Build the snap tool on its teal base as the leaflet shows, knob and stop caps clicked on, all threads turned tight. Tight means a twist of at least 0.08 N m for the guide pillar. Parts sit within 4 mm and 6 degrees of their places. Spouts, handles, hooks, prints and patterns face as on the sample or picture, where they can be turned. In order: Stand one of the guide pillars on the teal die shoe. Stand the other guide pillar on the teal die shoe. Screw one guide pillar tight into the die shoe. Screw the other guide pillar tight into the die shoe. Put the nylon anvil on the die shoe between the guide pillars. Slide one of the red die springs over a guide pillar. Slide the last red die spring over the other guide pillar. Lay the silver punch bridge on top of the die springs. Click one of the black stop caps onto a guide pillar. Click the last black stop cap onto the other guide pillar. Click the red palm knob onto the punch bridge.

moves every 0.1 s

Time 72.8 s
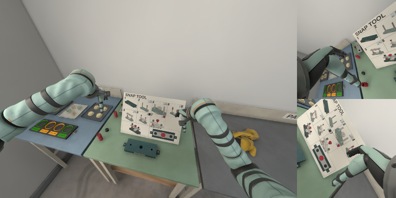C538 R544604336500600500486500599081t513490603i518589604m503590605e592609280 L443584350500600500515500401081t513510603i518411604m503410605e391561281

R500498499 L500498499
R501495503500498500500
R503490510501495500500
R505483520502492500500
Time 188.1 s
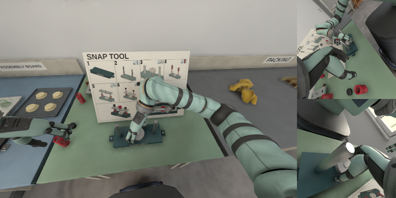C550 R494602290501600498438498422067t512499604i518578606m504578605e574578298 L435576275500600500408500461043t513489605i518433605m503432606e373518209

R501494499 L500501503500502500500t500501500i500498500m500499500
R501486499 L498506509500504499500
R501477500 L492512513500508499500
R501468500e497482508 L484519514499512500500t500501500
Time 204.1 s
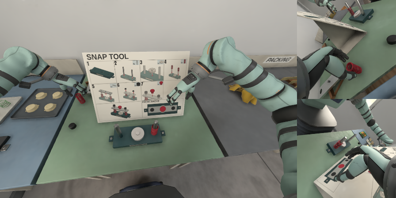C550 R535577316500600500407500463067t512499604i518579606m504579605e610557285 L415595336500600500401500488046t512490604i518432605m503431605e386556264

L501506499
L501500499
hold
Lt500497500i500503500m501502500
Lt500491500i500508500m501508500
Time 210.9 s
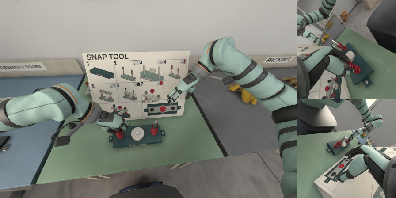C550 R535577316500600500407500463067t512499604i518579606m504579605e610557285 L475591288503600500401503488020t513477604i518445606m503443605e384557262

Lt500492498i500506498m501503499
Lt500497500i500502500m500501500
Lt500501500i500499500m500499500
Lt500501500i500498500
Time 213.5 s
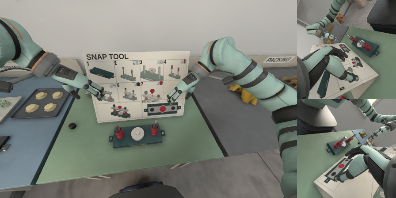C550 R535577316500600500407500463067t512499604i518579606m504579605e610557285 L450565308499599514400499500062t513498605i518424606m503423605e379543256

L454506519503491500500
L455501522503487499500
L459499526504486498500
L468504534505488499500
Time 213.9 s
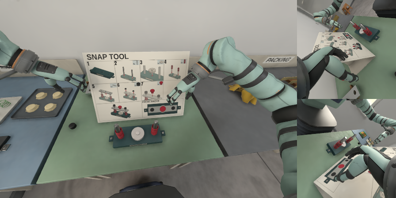C549 R535577316500600500407500463067t512499604i518579606m504579605e610557285 L430567319499598518401502483062t513498605i518424606m503423605e375545249

L478511541506492500500
L485516544507496502500
R501499499 L490519544507499503500
L493520544508501503500
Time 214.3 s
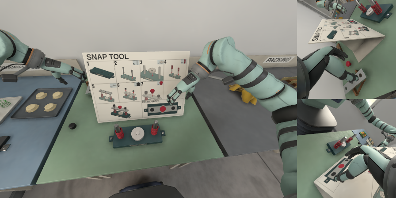C550 R535577316500600500407500463067t512499604i518579606m504579605e610557285 L422573338497596526403503477062t513498605i518424606m503423605e380551257

L494521543508501503500
L495523543508502503500
L497524543508502503500
L498525539508502503500
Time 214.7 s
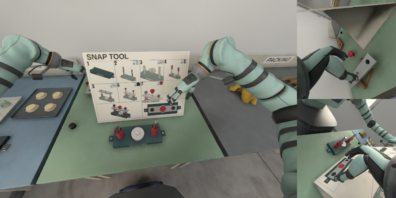C550 R535577316500600500407500463067t512499604i518579606m504579605e610557285 L419584358495593537402503480062t513498605i518424606m503423605e391557269

L499524534507502504500
L500520523506502503500
L501515511505501502500
L501509503
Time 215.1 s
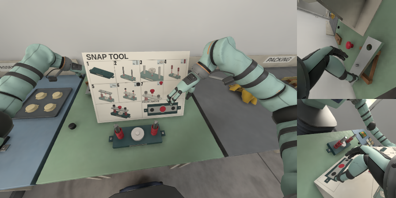C550 R535577316500600500407500463067t512499604i518579606m504579605e610557285 L419593369494589544401501483062t513498605i518424606m503423605e400560276

L501504500
L501501499
hold
hold
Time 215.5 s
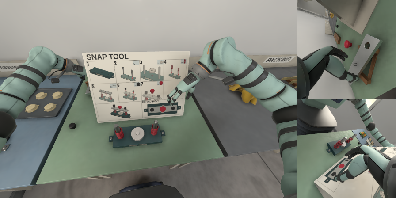C550 R535577316500600500407500463067t512499604i518579606m504579605e610557285 L419595370493589545401501483062t513498605i518424606m503423605e401561276

hold
hold
L501498498
L501497497
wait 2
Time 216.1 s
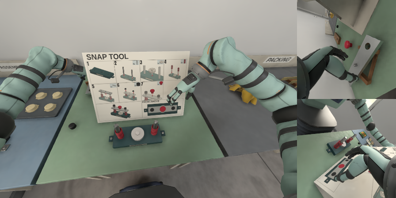C550 R535577316500600500407500463067t512499604i518579606m504579605e610557285 L419594370493589545401501483062t513498605i518424606m503423605e401561276

hold
L501508497
L501516496
L501517496
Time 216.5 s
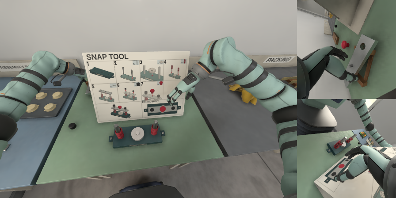C550 R535577316500600500407500463067t512499604i518579606m504579605e610557285 L419599369493589545401501483062t513498605i518424606m503423605e401563276

L501514498
L500508498
L500501498
hold
Lt500499500i500501500m500503500
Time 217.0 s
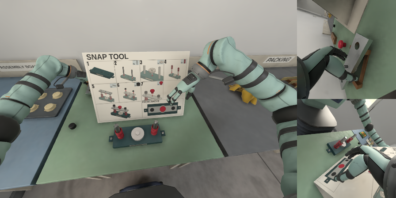C550 R535577316500600500407500463067t512499604i518579606m504579605e610557285 L419603369493589545401501483062t513498605i518424606m503423605e401566275

Lt500493500i500506500m500508500
Lt500489500i500510500m500512500
Lt500490500i500510500m500512500
Lt500490500i500510500m500505500
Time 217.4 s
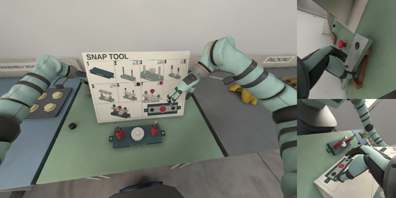C550 R535577316500600500407500463067t512499604i518579606m504579605e610557285 L419603369493589545401501483043t513489605i518433606m503434605e401566275

Lt500502500i500505500m501500500
Lt500498499i500502499m500502499
Lt501488498i499507498m500506498
Lt501479496i499512497m500508498
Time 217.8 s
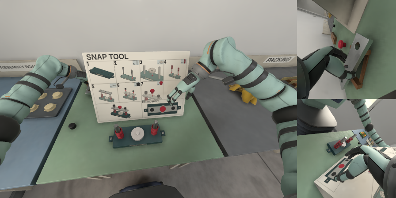C550 R535577316500600500407500463067t512499604i518579606m504579605e610557285 L419603369493589545401501483039t513488604i517436605m503436605e401566275

Lt502478496i499513498
Lt502477495i500514497m500509498
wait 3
L500489498e499493502
L500480497500499500500
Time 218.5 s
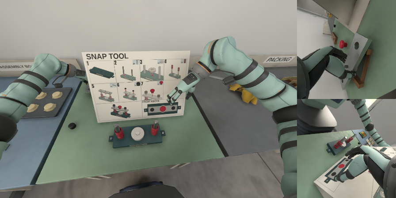C550 R535576316500600500407500463067t512499604i518579606m504579605e610556285 L419600369493589545401501483039t513487604i518437605m503436605e400564275

L500475490500496500500
L500473481499492500500
L498478466498490500500
L496484454498489500500
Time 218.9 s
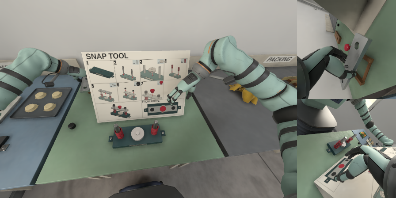C550 R536576315500600500407500463067t512499604i518579606m504579605e610556285 L418590358487590542404500471038t514487604i518437605m503436605e389561267

L495489449498489499500
L496492448497489498500t500478495m501509498
L496493448497489498500
L495494448497489497500
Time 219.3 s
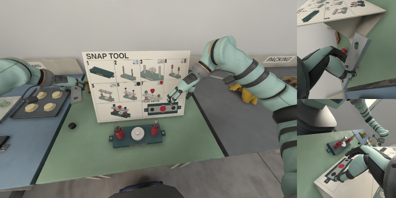C550 R536576316500600500407500463067t512499604i518579606m504579605e610556285 L416588336482591537411500454039t513487604i518437605m504436605e374556247

L493494448497487496500
L492493450498486495500
L492491460499485494500
L494489472500484494500
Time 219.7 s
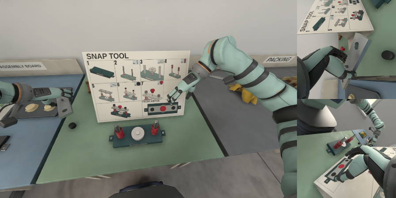C550 R536576316500600500407500463067t512499604i518579606m504579605e610557285 L413585317481593531424506436039t513488604i518437605m504436605e368543227

L498488485502483494500
L503487495504483494500
L513486501504484495500
L523485503504484497500
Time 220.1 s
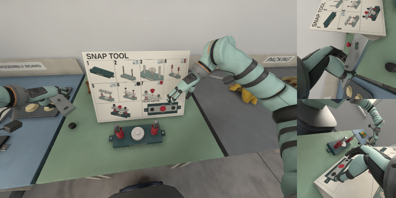C550 R535576316500600500407500463067t512499604i518579606m504579605e610557285 L416580315481593531443515419039t513488604i518437605m504436605e367537223

L535485501503483499500
L545485498502483500500
L550487493501485502500
L551489489500486503500
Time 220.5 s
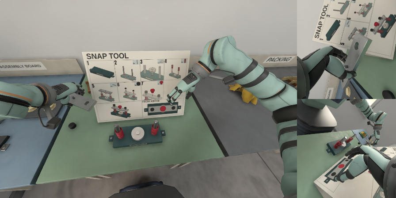C550 R535576316500600500407500463067t512499604i518579606m504579605e610556285 L435575313472592528464517408039t513488604i518437605m504436605e372547242

L551490486499487503500
L551491483497489503500
L551492482497490503500
L550492482497490503500
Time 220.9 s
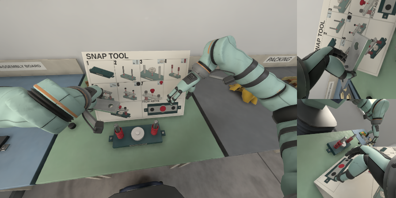C550 R535576316500600500407500463067t512499604i518579606m504579605e610556285 L457573306464591519479512403039t513488604i518437605m504436605e390541269

L549493481496490503500
L549493481496489503500
L548494480496489503500
L547496480496489502500e571455505
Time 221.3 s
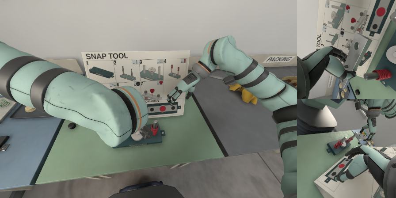C550 R535576316500600500407500463067t512499604i518579606m504579605e610556285 L478571297456590507495506400039t513488604i518437605m504436605e420517282

L545498481496489501500e565468500
L540500482496490501500e557479496
L527503487497492500500e540486494
L514505492498494499500e524495496
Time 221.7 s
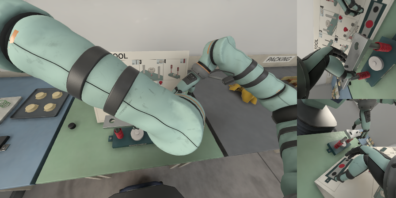C550 R535576316500600500407500463067t512499604i518579606m504579605e609557285 L493573291454589496509501400039t513488604i518437605m504436605e446505280

L505503497499497499500
L501501499
L499500499
hold
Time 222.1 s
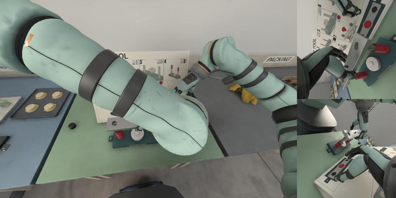C550 R535577316500600500407500463067t512499604i518579606m504579605e609557285 L494575291455589495511500401039t513488604i518437605m504436605e449505279

hold
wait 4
L498498499
hold
hold
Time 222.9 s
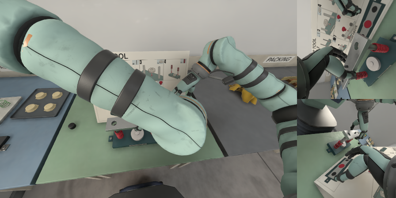C550 R535577316500600500407500463067t512499604i518579606m504579605e609557285 L493575291455589495511500401039t513488604i518437605m504436605e448505280

hold
L500499499501499502500
L500500500501499503500
L501500500500499503500
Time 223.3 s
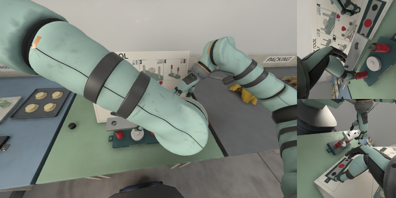C550 R535577316500600500407500463067t512499604i518579606m504579605e609557285 L493575291452588495512501401039t513488604i518437605m504436605e450505279

L501499500500499502500
L500500499
L499501498
L499502498
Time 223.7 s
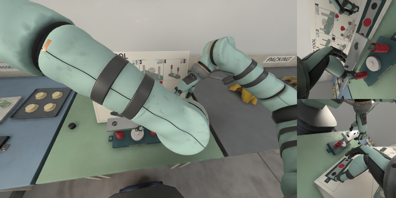C550 R535576316500600500407500463067t512499604i518579606m504579605e609557285 L494577291451587494513501401039t513488604i518437605m504436605e452505279

L499504499
L499509499
L500514499
L500515499
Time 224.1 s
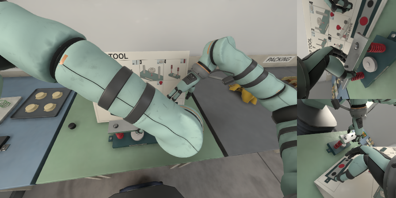C550 R535577316500600500407500463067t512499604i518579606m504579605e609557285 L494582291451587495513501401039t513488604i518437605m504436605e453508281

L499512498e500514507
L499508498
L499506499
hold
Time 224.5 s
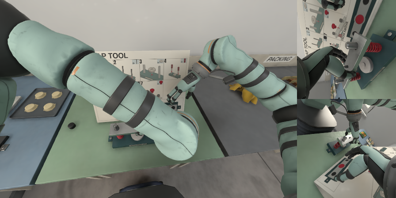C550 R535576316500600500407500463067t512499604i518579606m504579605e610556285 L494586291451587495513501401039t513488604i518437605m504436605e454511282

hold
hold
L500499499t501488499i499507499m500505499
Lt499500500i500501500m500501500
Lt500501500i500499500m500499500
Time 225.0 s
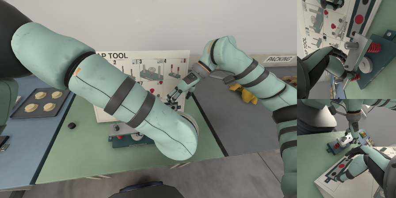C550 R535576316500600500407500463067t512499604i518579606m504579605e609556285 L494586291451587495513501401040t513489605i518436605m504436605e454512282

Lt500501500i500498500m500498500
Lt500501500i500498500m500497500
Lt500502500i500497500m500497500
Lt500506500i500492500m500492500
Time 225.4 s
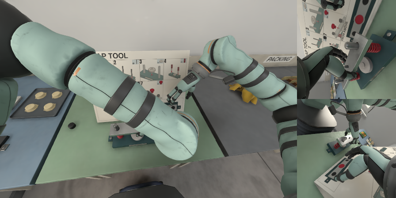C550 R535576316500600500407500463067t512499604i518579606m504579605e609556285 L494586291451587495513501401046t513491605i518433605m504432606e454512282

Lt500505500
Lt500503500
hold
L499494498
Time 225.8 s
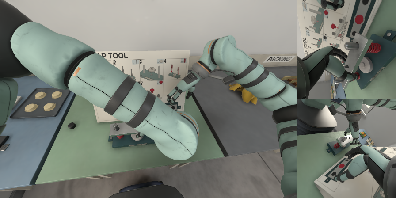C550 R535576316500600500407500463067t512499604i518579606m504579605e609556285 L494586291451587495513501401056t513495605i518427605m504426606e454512282

L499486499
L495480502499501498500
L488479508497504495500
L477483515493506493500t500496500i500505500m500505500e444516509
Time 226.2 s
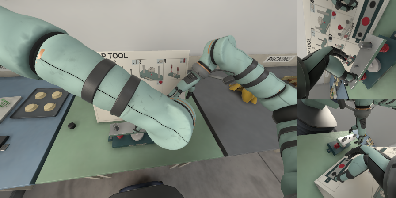C550 R535576316500600500407500463067t512499604i518579606m504579605e609557285 L490579294455589493508496400056t513495605i518427605m504426606e446509282

L466487523490508491500
L458490526490509490500t500496500i500505500m500505500
L453493524491509490500t500499500i500501500m499500500
L451495519494510491500t500495500i499504500m500502500e430542482
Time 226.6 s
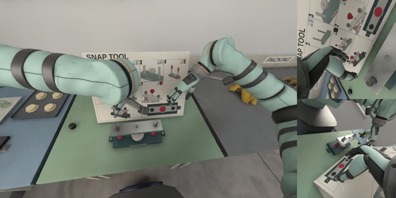C550 R535577316500600500407500463067t512499604i518579606m504579605e610557285 L472576305468594485493481402048t513492605i518432605m503431606e414523282

L449497512498511492500t500499500i500501500e436542474
L448500505501511491500t500496500i500503500
L448503498504511491500t500499500i500499500
L448508493506510491500
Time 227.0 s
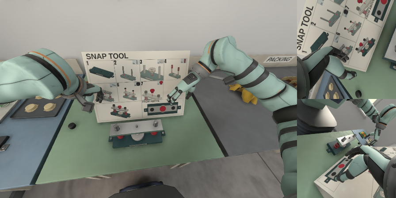C550 R535576316500600500407500463067t512499604i518579606m504579605e610557285 L450576307480598492474487404043t513488605i518434605m504433606e386539265

L449513489507509491500
L451517488506507492500
L453521488504505493500
L458525489502503493500
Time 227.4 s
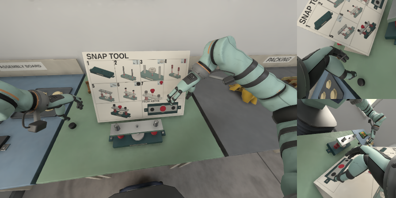C550 R536576316500600500407500463067t512499604i518579606m504579605e610557285 L429585303492600502464499407043t513488605i518433605m504433606e369544235

L464529490500502493500
L474527492499502494500
L485521495499502496500
L494514498499502498500
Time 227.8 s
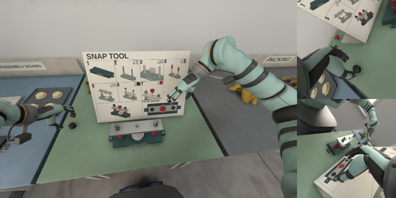C550 R535576316500600500407500463067t512499604i518579606m504579605e610557285 L419596301499600501461501408043t513488605i518433605m504433606e367538221

L499508499
L501503499
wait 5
L501498499
hold
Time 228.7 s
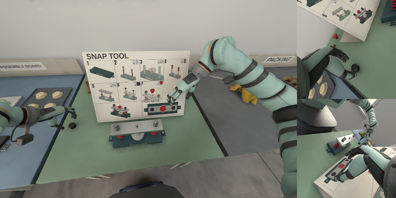C550 R535576316500600500407500463067t512499604i518579606m504579605e610557285 L419598301500600500460500408043t513488605i518433605m504433606e367540221

L501499499
hold
hold
L501506499
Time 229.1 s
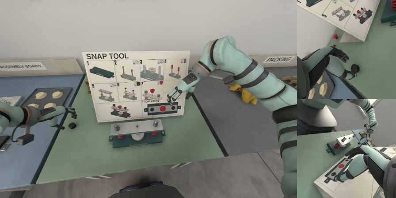C550 R535576316500600500407500463067t512499604i518579606m504579605e610557285 L419598301500600500460500408043t513488605i518433605m504433606e367540221

L501514499
L500516499
L500513498
L500506498
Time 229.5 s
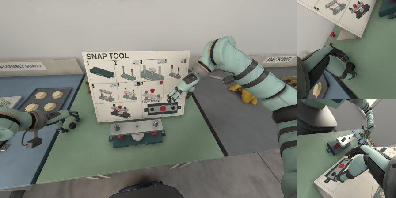C550 R535576316500600500407500463067t512499604i518579606m504579605e610557285 L420605301500600500460500408043t513488605i518433605m504433606e367545222

hold
hold
Lt500497500i500503500m500503500
Lt500492500i500508500m500509500
Lt500488500i500512500m500513500
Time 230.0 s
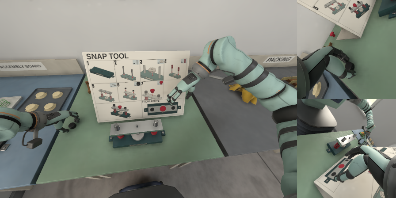C550 R535576316500600500407500463067t512499604i518579606m504579605e610557285 L419605301500600500460500408033t513484605i518438605m504438606e366545222

Lt500488500i500512500m500512500
Lt500497499i500502499m500502499
Lt500494498i500503499m500502499
Lt500489497i500505498m500503498
